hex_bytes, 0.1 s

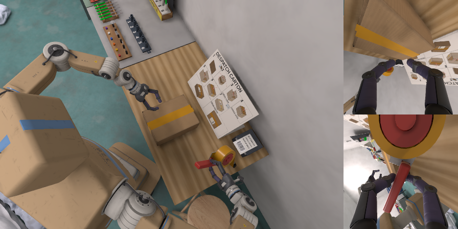R 232 964 108, -41 49 77, -5 83 -55, 17, tips 0 -17 145, 0 16 146. L -34 943 411, 67 71 -23, 33 0 94, 24, tips 0 22 145, 0 -19 146. Base. Camera 1133, 4 94 35, 100 -4 0

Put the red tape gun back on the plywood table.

81384382C7F98077F3FC980080F7EF800800800800800800800800800C49800800800800800800800800800
